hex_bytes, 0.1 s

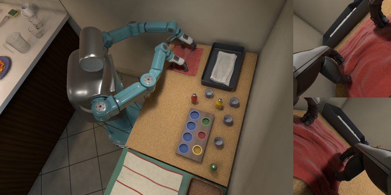R -2 1167 796, 1 100 -3, 93 -2 -37, 50, tips 15 14 124, 21 79 126, 4 80 125. L 71 1167 963, 4 100 4, -94 3 35, 50, tips 15 -14 124, 21 -79 125, 4 -79 125. Base. Camera 1984, -19 88 44, 98 21 0

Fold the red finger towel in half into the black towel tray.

8008007FC80080080091880083A7FF8007C68008007C78028008007FA8008008008FF7FF7CF8007FF83380080183B7FA800800800
